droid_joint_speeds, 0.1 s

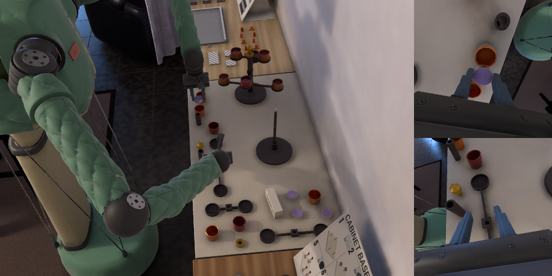R joints 66 58 -104 109 -67 29 -67, 636 -169 65, 0 73 -68, 100 0 0, 41. L joints 79 48 -116 122 -117 67 -8, 578 183 79, 0 0 -100, -100 0 0, 36. Torso joints 848. Base. Camera 634 -1354 1397, -2 70 -72, 100 -6 -8

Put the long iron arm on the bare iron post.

[-0.03, -0.03, 0.00, -0.05, -0.01, 0.00, -0.01, 0.63, 0.00, 0.00, 0.00, 0.00, 0.00, 0.00, 0.00, 1.00, 0.000, 0.000, 0.000, 0.00]
